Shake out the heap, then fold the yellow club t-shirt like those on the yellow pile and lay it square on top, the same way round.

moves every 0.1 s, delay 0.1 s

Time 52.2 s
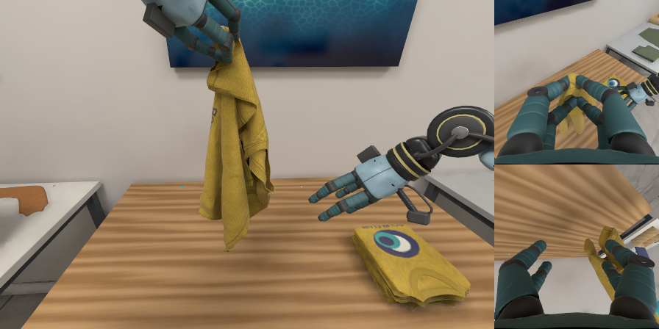C527 R544566338445577532425471441079t519451631i519546632m481546632r481454632e618542259 L492495347551550570580501440000t519505632i519491632m481496631r481505631e411514277 E503527

R498502501513486511500t500501500i500501500m500501500r500499500
R498503501512486511500t500501500i500501500m500501500r500499500
R498503502512486511500
R498503502512486511500t500505500i500492500m500492500r500508500
R498502502513486512500t500504500i500497500m500497500r500503500
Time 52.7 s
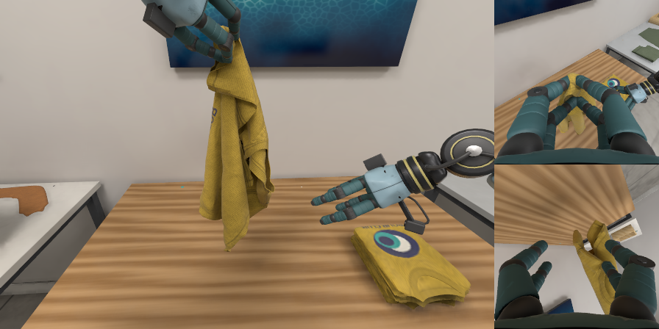C527 R543567339428561532443472423079t519452631i519547631m481547631r481453632e621549257 L492495347551550570580501440000t519505632i519491632m481496631r481505631e411514278 E503527

R498502502513486512500t500509500i500487500m500487500r500513500
R498502501513486512500t500502500i500499500m500499500r500501500
R498502502512487511500t500506500i500492500m500492500r500508500
R497503502512487511500t500500499i500502500m500502500r500498500
R497502502513486511500t500501500
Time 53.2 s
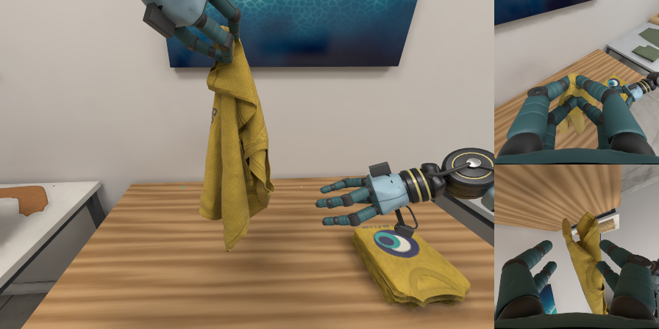C527 R542568340414544525463479409063t519460631i519539632m481539632r481461632e621555257 L492495347551550570580501440000t519505632i519491632m481496631r481505631e411514278 E503527

R497503502513486511500t500501500i500501499m500501499r500499499
R497502502513486511500t500501500
R497503502512486511500i500500499m500500499r500500499
R497502502512487511500t500505500i500493500m500493500r500507500
R497502502511488510500t500501500i500499500m500499500r500501500
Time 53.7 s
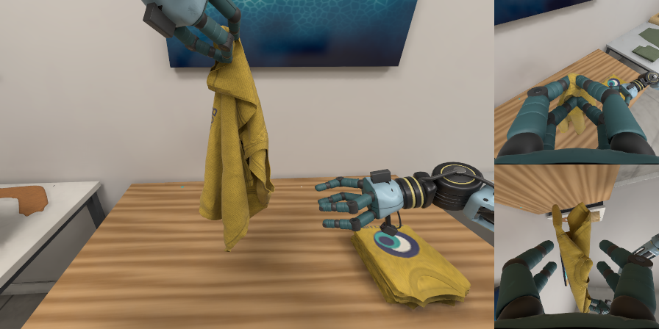C527 R541569341404526513484492402063t519461631i519540631m481540631r481460631e619560261 L492495347551550570580501440000t519505632i519491632m481496631r481505631e411514277 E503527

R497501501509491508500t500505500i500492500m500492500r500508500
R497501500507493506500t500499500i500501500m500501500r500499500
hold
R499500499502498502500
hold
